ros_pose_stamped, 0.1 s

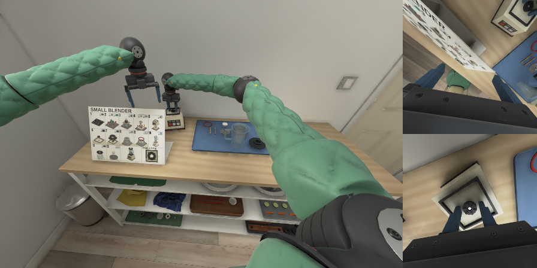R 1020 -224 134, 0 0 -100, -57 -82 0, 41. L 798 -56 320, 0 0 -100, 0 -100 0, 110. Base. Camera 147 -39 595, 71 -34 -62, -42 -91 0
right_pose: {position: {x: 1.0203, y: -0.2240, z: 0.1338}, orientation: {x: -0.954, y: 0.301, z: 0.001, w: 0.001}}
right_gripper: {position: 0.0405}
left_pose: {position: {x: 0.7984, y: -0.0563, z: 0.3202}, orientation: {x: -1.000, y: 0.000, z: 0.001, w: 0.001}}
left_gripper: {position: 0.1100}
base: {forward: 0.0000, left: 0.0000, turn_left: 0.000}

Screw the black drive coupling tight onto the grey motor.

right_pose: {position: {x: 1.0205, y: -0.2240, z: 0.1344}, orientation: {x: -0.958, y: 0.288, z: 0.002, w: 0.002}}
left_pose: {position: {x: 0.7984, y: -0.0562, z: 0.3202}, orientation: {x: -1.000, y: 0.000, z: 0.001, w: 0.001}}
